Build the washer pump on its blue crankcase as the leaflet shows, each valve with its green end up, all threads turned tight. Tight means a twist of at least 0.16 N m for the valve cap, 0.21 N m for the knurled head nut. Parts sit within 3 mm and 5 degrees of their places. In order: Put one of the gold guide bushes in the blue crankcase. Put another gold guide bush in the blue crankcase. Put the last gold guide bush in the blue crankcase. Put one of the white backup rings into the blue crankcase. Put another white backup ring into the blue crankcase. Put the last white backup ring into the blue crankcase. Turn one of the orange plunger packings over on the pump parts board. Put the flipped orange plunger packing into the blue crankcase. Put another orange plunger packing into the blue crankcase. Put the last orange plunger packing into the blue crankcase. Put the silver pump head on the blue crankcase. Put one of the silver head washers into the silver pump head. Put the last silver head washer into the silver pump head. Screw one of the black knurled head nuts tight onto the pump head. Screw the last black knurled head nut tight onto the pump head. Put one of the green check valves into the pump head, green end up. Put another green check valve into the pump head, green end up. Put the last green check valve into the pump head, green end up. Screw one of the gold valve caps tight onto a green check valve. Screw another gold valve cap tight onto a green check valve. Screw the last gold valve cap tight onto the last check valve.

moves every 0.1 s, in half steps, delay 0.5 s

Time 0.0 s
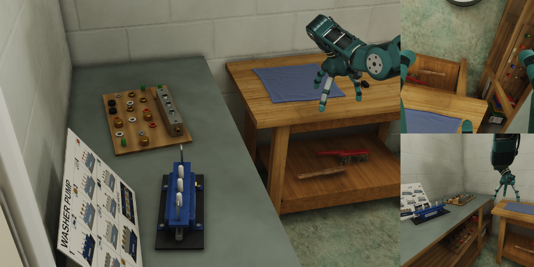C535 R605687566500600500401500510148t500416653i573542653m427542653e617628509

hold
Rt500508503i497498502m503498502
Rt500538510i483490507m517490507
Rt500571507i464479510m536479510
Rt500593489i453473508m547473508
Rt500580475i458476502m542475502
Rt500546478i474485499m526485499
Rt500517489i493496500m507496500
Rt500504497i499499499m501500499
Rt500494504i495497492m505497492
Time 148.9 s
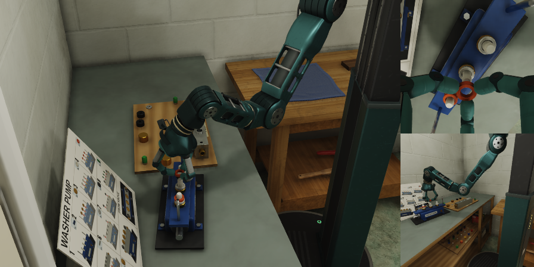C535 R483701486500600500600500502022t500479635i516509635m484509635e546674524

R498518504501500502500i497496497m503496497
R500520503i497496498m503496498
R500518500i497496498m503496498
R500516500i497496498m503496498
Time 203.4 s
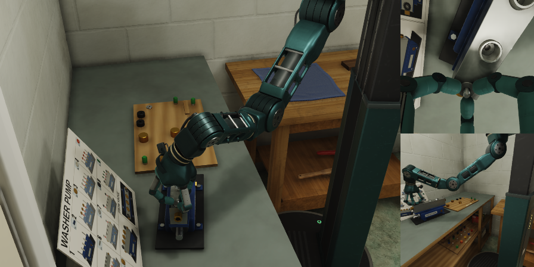C535 R483700457500600500600500492018t500482636i515508636m486508636e540662504

R500496500t500499500i501500500m499500500
R500492500t500498500i501501500m499501500
R498488501t500497500i502501500m498501500
R500472503t500495500i505503500m495503500
R499458508t500493500i507504500m493504500
R493450533500502500500
R487452561500506500500
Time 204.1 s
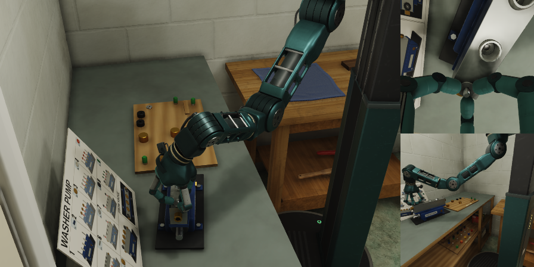C535 R483700457500600500600500492019t500482636i515509636m485509636e540662504

R481474586500508500500
R478496601500510500500
R478512607502510499500
R478520607502510499500
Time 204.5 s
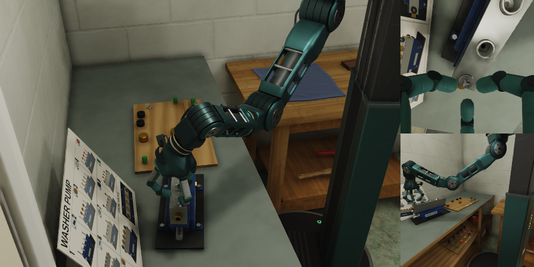C535 R482692460500600500600500492033t500475636i521512636m479512636e539661504

R476524605502510499500
R478524607500510500500
R478524604501510502500
R476524605503510500500
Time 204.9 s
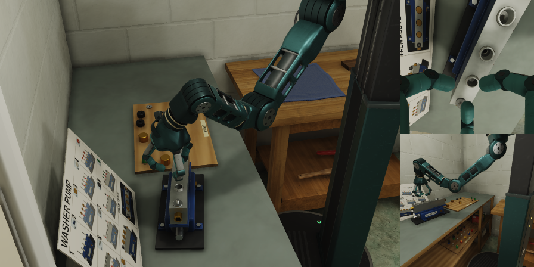C535 R478689481500600499599500485036t500473636i522513636m478513636e536668515

R476524605502510499500
R478524604500510500500
R478524604500510500500
R478524607500510500500
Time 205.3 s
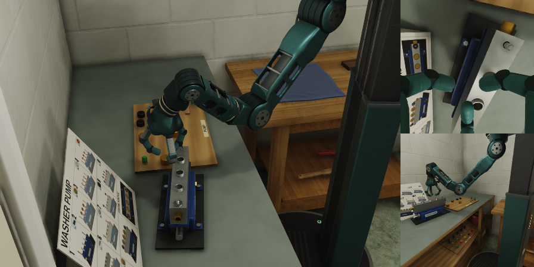C535 R473694504500600499597500477036t500473636i522513636m478513636e536676528

R478524607501510502500
R478522604501510502500
R478524604500510500500
R478524604500510500500
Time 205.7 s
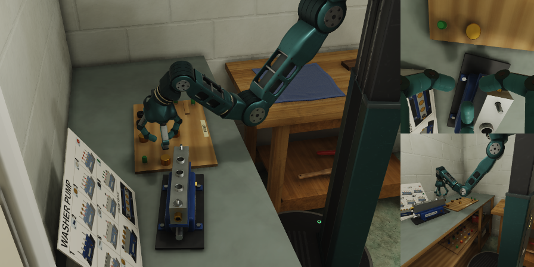C535 R468700527500600499595500470036t500473636i522513636m478513636e535680540

R476524605501510502500
R476522605501510502500
R478522607500514500500
R479524606500520500500
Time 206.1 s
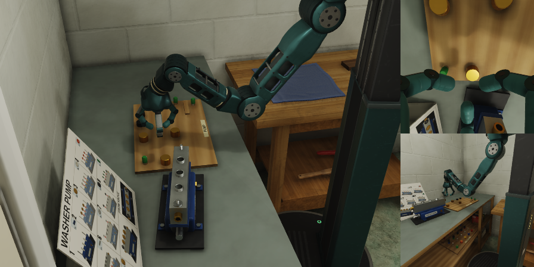C535 R463705550500600499593500463036t500473636i522513636m478513636e535682551

R478524604501522502500
R478522604503520500500
R478522604503516500500
R476524605501510502500
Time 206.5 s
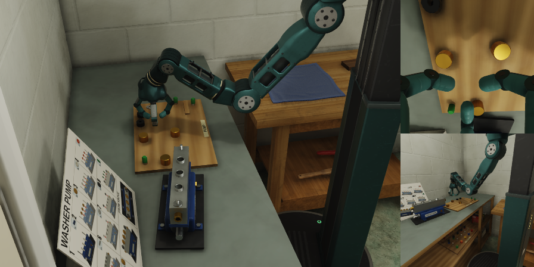C535 R458710573500600499589499455036t500473636i522513636m478513636e533681561

R477524603
R479524599
R483524585
R487522567
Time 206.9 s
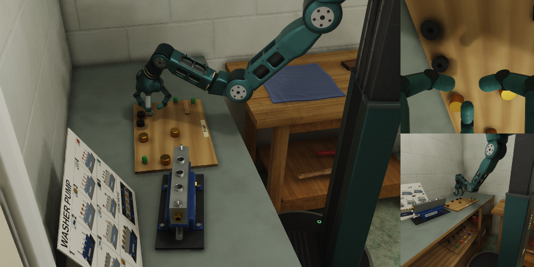C535 R453715596501600500582499442036t500473636i522513636m478513636e529676571

R490518546501498502500
R493514526
R496508511
hold
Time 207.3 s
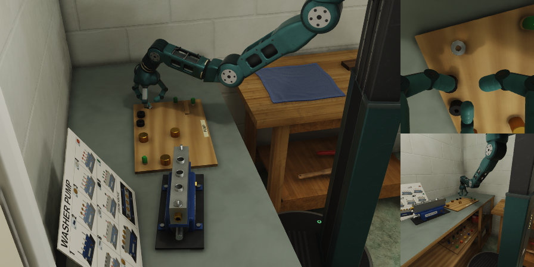C535 R449721617500600499581499441036t500473636i522513636m478513636e524667582

hold
hold
hold
R502518499t500506500i496498500m504498500
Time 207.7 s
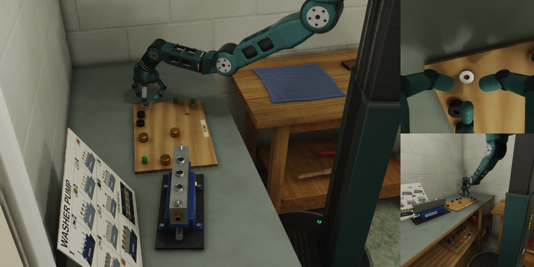C535 R447724624500600500581500442036t500473636i522513636m478513636e521662587

R503534498
R503536498i496498500m504498500
R500530500t500503500i496498500m504498500
R500520500t500503500i496498500m504498500
R500512500t500503500i496498500m504498500
R500508500t500503500i496498500m504498500
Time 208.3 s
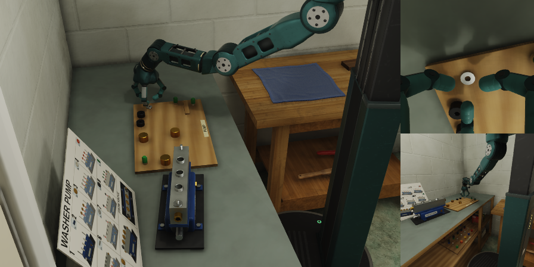C535 R447727624500600500581500442031t500476636i521512636m479512636e521663587

R502508499t500498501i501500501m504498501
Rt500500499i498499499m502499499
Rt500502498i496498497m503498497
hold
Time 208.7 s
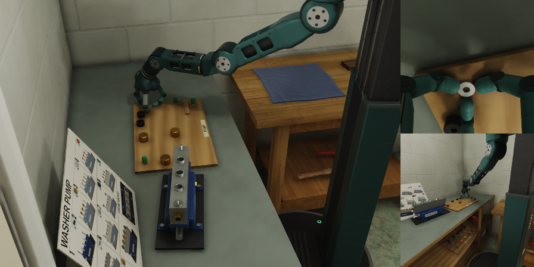C535 R447732624500600500581500442021t500481636i516509636m484509636e521662587

Ri496498498
hold
hold
hold
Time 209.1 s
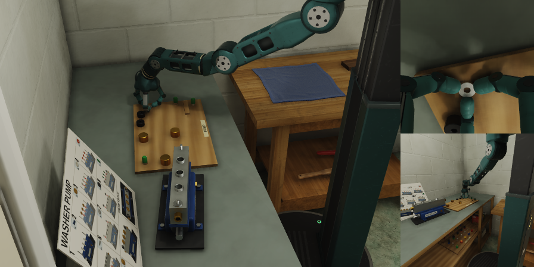C535 R447732624499600500581501442019t500481636i516509636m486508636e521662587

R502502499
R502500499
R500496500
R500490500
R502484499m504498498
R502482496t500503499i496498498
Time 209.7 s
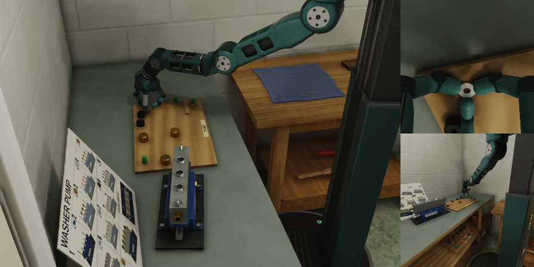C535 R447732624499600500581500442019t500482635i515509635m486508635e521662587

R504480492t500503498i495498497m505497497
R505476478500504500500t500504498i494497497
R511472463500506500500i494497496m506496496
R517470448500506500500t500505497i493496496m507496496
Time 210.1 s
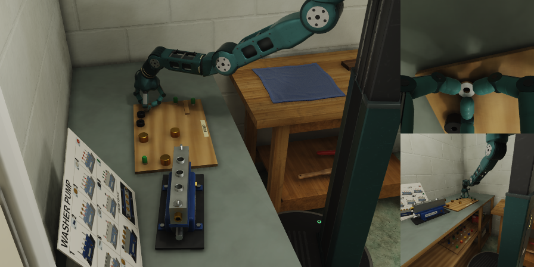C535 R447730624500600500581500442018t500482635i515509635m486508635e521663587

R520472441499506498500i492496495m508496495
R522474437499506498500t500506496i491496494
R522476437i491495494m509495494
R522480437500498497500
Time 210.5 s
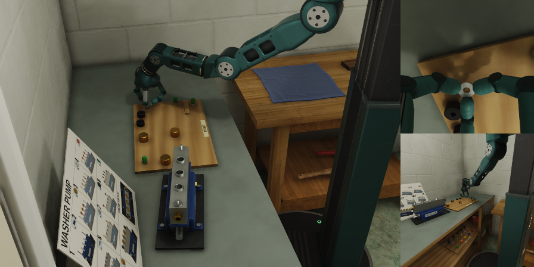C535 R449725619499600500580501440018t500482636i515509636m486508635e524668583

R520480435499492498500t500507495i489495493m510494493
R520480435500488500500t500508495i489494492m511494492
R520482435500488500500i488494492
R520482435499488498500t500509494i487494491m512493491
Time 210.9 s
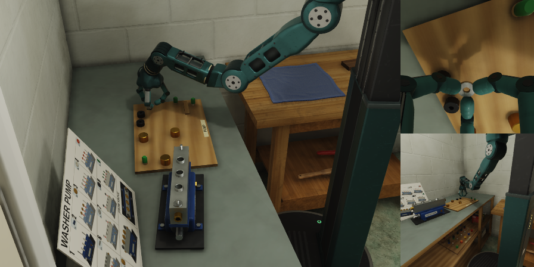C535 R453719606499600500578501437018t500482636i515509636m486508636e529675575

R522480437499488498500
R522480437499486498500t500510494i486493490m513492490
R520482435499486498500
R520480435500486500500t500511493i485492489m514491489
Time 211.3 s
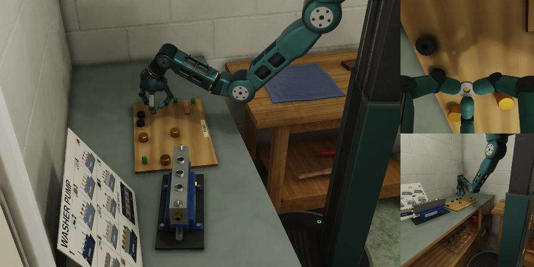C535 R458715592499600500582501443018t500482636i515509636m486508636e533680569

R522480434500486500500t500511492i484492488m515491488
R520480435499486498500
R522480437499484498500t500512492i483491487
R522480437500484500500i483492487
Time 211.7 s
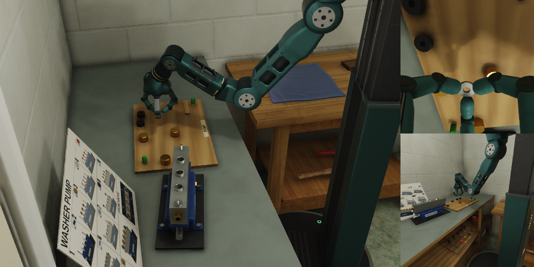C535 R463710578500600500587500451018t500482636i515508636m486508636e536683563

R520482435500484500500i484492487
R520480435499484498500i484492487
R522480437499484498500
R520480435500484500500
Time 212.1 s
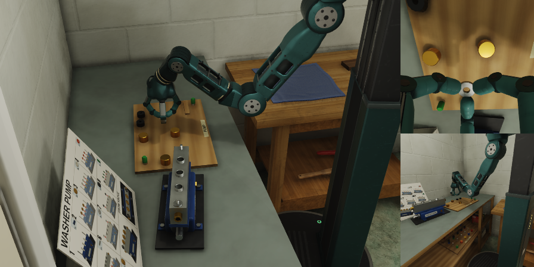C535 R468705562500600500593500463018t500482636i515508636m486508636e539685557

R520480435500482500500
R522480437499482498500i484492488
R522480437499484498500
R520480435500484500500
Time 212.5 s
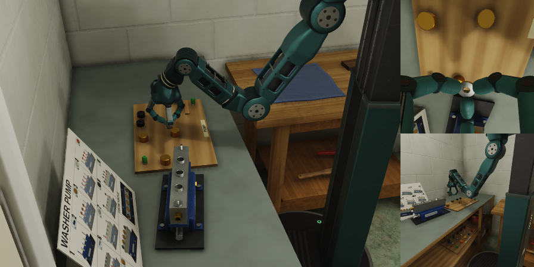C535 R472702550500600500596500473018t500482636i515508636m486508636e540685552

R520482435500482500500i484492488m515491489
R520484438499482498500t500511492i484492488
R519486444499484498500i484492488
R516490452500486500500i484493488
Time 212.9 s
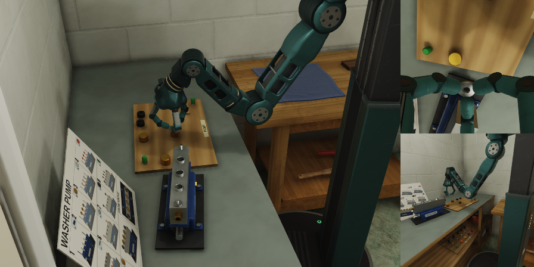C535 R477697535500600500599500485018t500482636i515508636m486508636e541685546

R512494460500488500500i484493488m514491489
R509498470499490498500i485493488
R508504481497492500500i485493488
R504504492i485493488
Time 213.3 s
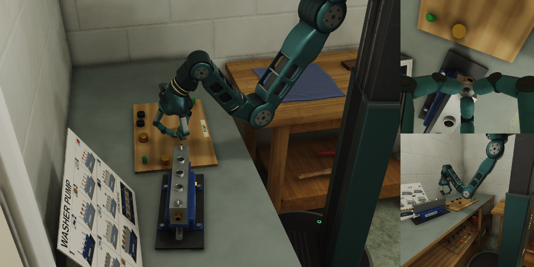C535 R481694522500600500600500498018t500482636i515508636m486508636e541684539

Ri485493488
R500500500500500500500i485493488
R500500500i485493488
Ri485493488
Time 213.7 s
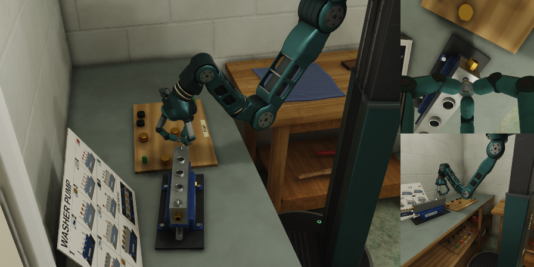C535 R483693515500600500600500506018t500482636i515508636m486508636e542683537

R499508498i485493488
R498516497i485493488
R499518498i485493488
R500518500i485493488
R501520502i485493488
R500522500i484493489
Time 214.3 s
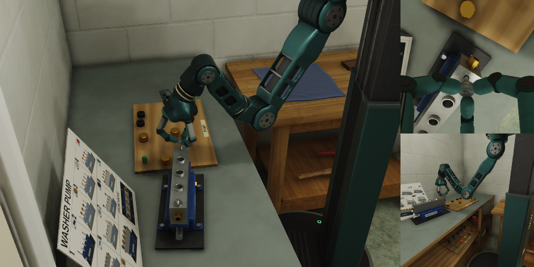C535 R483694515500600499600500507018t500482636i515508636m486508636e542684537

R497516500i484493488
R497508500i484493488m515491488
R500502500i484493488
Ri484493488
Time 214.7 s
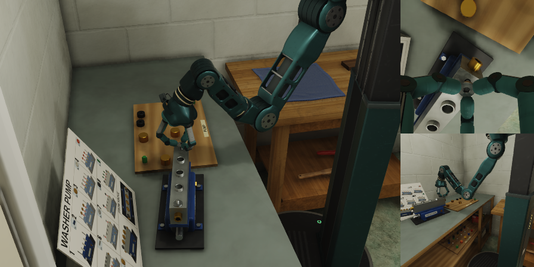C535 R483697515500600499600500507018t500482636i515509635m486508636e544685538

Ri484493488
Ri484493488
Rt500509494i488495492m511493492
R500498500t500503498i495498497m504497497
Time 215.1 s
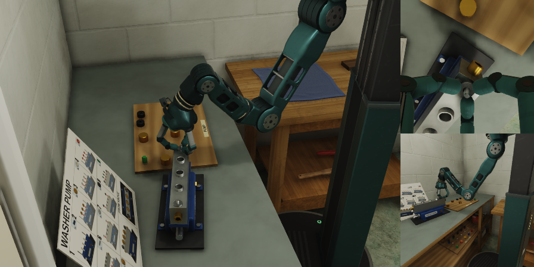C535 R483700515500600499600500507018t500482636i515509636m486508636e545686538

R500496500t500499500i501500500m499500500
R500494500t500498500i501501500
R500488500t500497500i502501500m498501500
R500470500t500496500i504502500m495503500
R500458500t500494500i506504500m493504500
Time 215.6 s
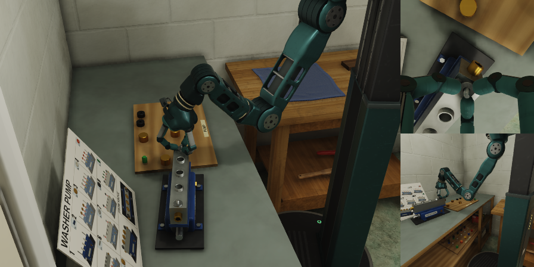C535 R483700515500600499600500507018t500482636i515508636m486508636e545686538

R500468500i505503501
Rm496502501
hold
hold
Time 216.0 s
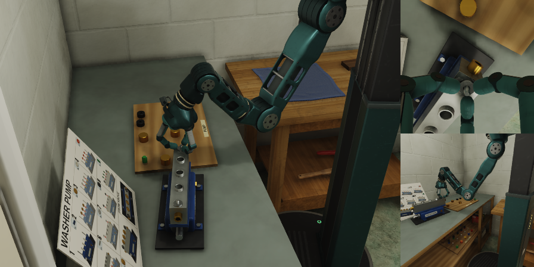C535 R483698515500600499600500507021t500480636i516509636m485509636e544685537

Rt500500501i501501500
Rt500494507i507504506m494504506
Rt500479514i522513515m478512515
Rt500458516i535520516m466520516
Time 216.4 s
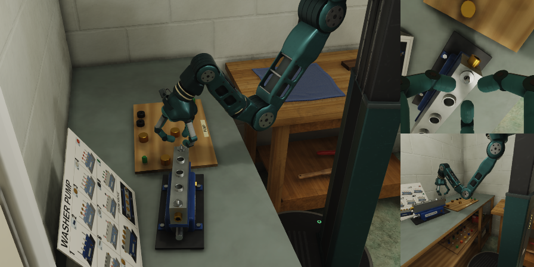C535 R483693515500600499600500507034t500474636i521512637m478513637e541683536

Rt500452510i540523510m460523510
Rt500465502
Rt500481498i518510498m482511498
hold
hold
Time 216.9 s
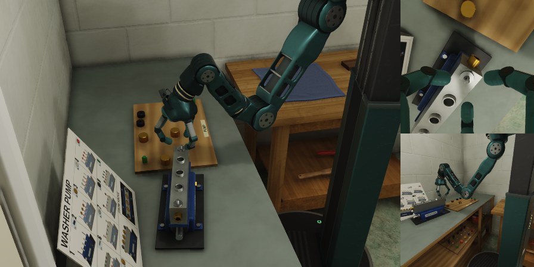C535 R483693515500600499600500507079t500453651i541524651m459524651e541683536

hold
R497488502500502500500t500506500i498499500m502499500
R495476509500504500500t500515500i493496500m507496500
R487474523500508500500t500512500i490494500m510494500
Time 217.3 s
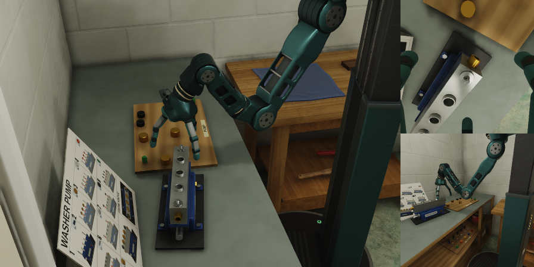C535 R483693515500600499600500507148t500416653i571541653m429541653e542683536

R480478539500512500500t500509500i490494500m510495500
R471490556500516500500t500505500i490495500m509495500
R467504567502520499500t500504500i490494500m509495500
R463514570502520499500t500504500i490494500m509495500
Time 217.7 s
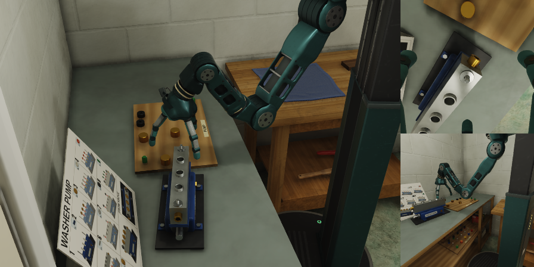C535 R483690515500600499600500505142t500422653i569540653m430540653e540682536

R462518568501520502500t500506500i490494500m509495500
R464522567501518502500t500507500i490494500m510494500
R465524569500518500500t500508500i490494500m510494500
R465526569500518500500t500508500i490494500m510494500
